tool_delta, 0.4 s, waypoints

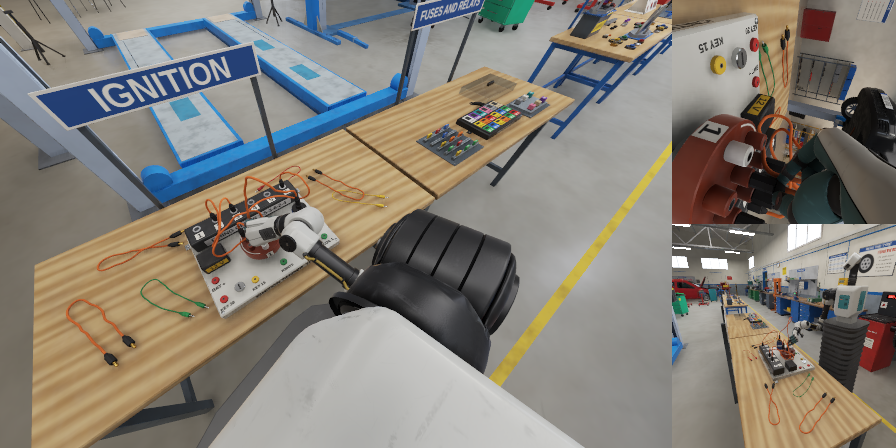R -253 584 393, -52 52 68, -80 0 -61, 0, tips 13 40 123, 16 58 126, 6 45 63, -10 43 56, -22 42 51. Base. Head -52 55. Camera 737, 0 82 57, 100 0 0

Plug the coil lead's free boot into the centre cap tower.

R499499500501503498500t503493500i500503498m500498506r500498507l501497506 B500500500
